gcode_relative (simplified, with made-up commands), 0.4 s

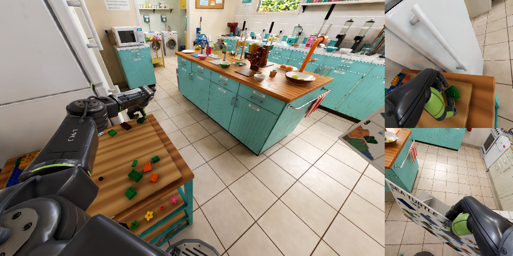R 479 -501 1288, 7 41 -91, 54 -78 -32, 0, tips 16 40 124, 21 53 126, 5 53 125, -13 51 121, -27 51 109. L 551 586 872, 1 0 -100, 15 -99 1, 15, tips 17 -25 106, 17 -69 108, 6 -43 74, -10 -40 66, -22 -39 59. Base. Head 24 41. Camera 101 33 1361, 69 30 -66, 40 -92 0

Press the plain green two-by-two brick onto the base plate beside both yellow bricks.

T1 G91 G1 X0.0 Y0.0 Z0.0 A0.0 B0.0 C0.0 S0.4
T2 G91 G1 X0.0 Y-0.1 Z-3.7 A0.0 B0.0 C0.0 S15.8
